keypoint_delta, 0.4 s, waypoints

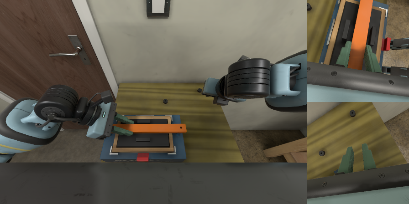R 230 346 281, 16 85 50, 95 0 -30, 20. L -86 378 160, 68 73 1, 1 0 -100, 29. Base. Head 0 54. Camera 515, 0 81 58, 100 0 0

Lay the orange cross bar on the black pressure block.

R500500500 L500504500500500529501500470
